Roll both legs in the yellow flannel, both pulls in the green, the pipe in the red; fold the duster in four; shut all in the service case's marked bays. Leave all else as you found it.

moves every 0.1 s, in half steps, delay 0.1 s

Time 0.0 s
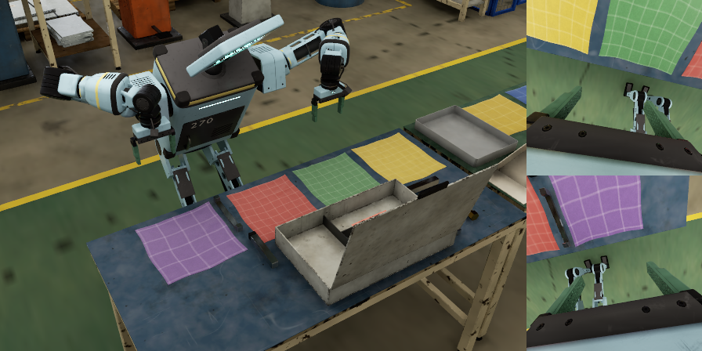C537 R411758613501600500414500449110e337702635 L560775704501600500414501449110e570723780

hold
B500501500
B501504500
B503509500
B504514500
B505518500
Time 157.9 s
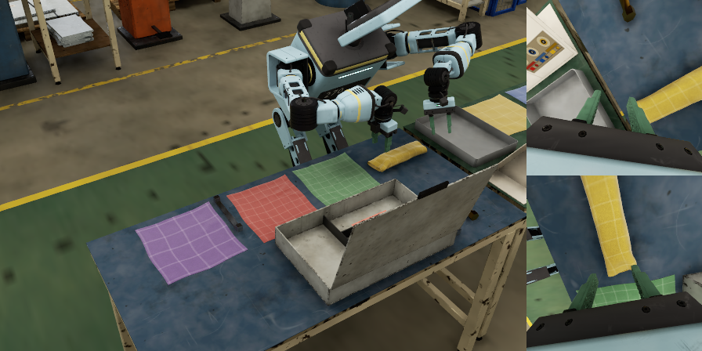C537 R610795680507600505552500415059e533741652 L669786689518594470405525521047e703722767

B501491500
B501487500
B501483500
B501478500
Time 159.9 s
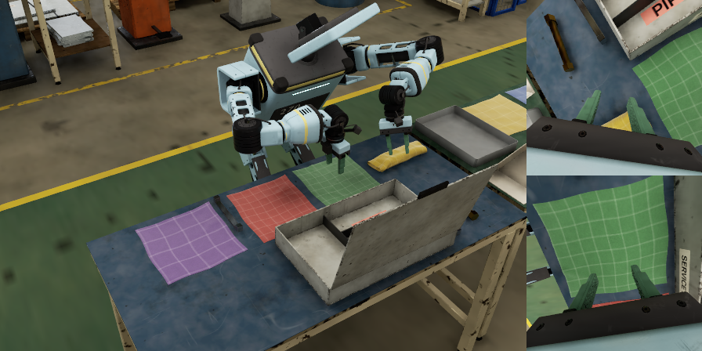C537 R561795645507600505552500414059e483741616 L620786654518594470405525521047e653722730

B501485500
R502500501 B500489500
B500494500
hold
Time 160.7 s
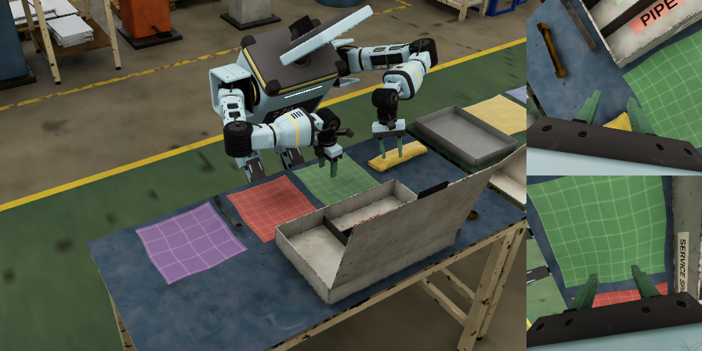C537 R556795641507600505552500414059e479741614 L615786650518594470405525521047e649722728

hold
hold
R496500498500502500500 L504500495499496502500
R489498495500506500500 L507500490499492502500
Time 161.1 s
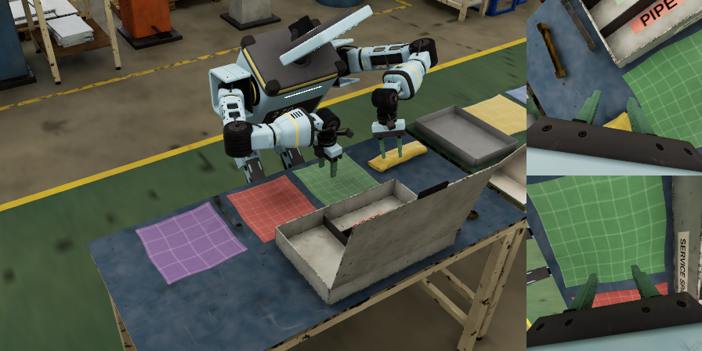C537 R556795641507600505552500414059e479741614 L615786650518594470405525521047e649722728

R480498491499510502500 L513500482497488503500
R474498489498514504500 L520500474496482505500
R467498485498518504500 L525502467495478507500
R460496482500522504497 L528502462492474508500
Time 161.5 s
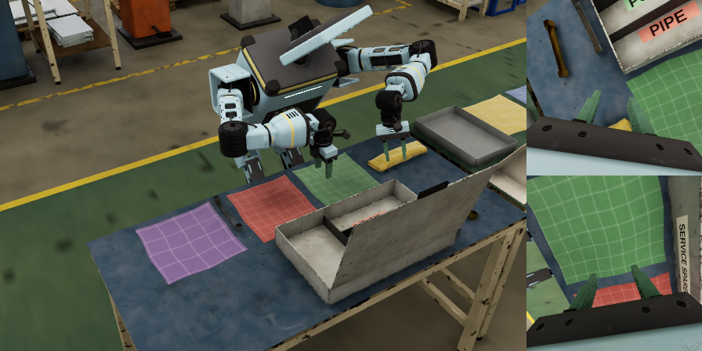C537 R551795639506600503544500410059e475741613 L619786646518594470403522509047e649723726

R452494479500526504500 L529502458491472509500
R449494477498526504500 L532502457491472509497e494508484
R445496476498528504500 L533502456492472508500e489502480
R441496474500530504500 L531502455492474508500
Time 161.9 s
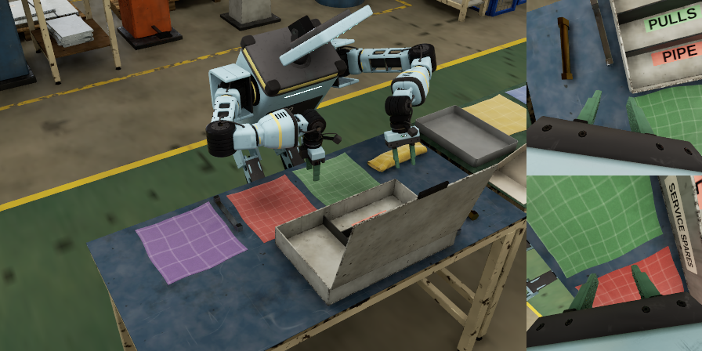C537 R540794634504600501526500403057e465740613 L626786637519593469402515487044e648726723

R441496474500532504496e439492508 L528502458493478506500
R441494474498532504495 L526502461493480506500
R443496475498530504500 L523504464496482505500
R445496476500530504500 L523508464496484505500
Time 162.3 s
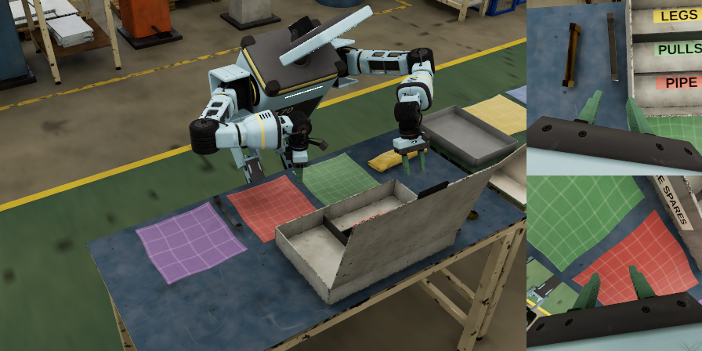C537 R526793628501600500499500400051e449740616 L632787627519593468405509469044e645728716

R447498476501528503500 L523512462494486504500
R450500480499526502497 L523514462494488504497
R452500481499524502500 L524516460495488502500
R452500479499524502500 L522520460497488503500e480516471
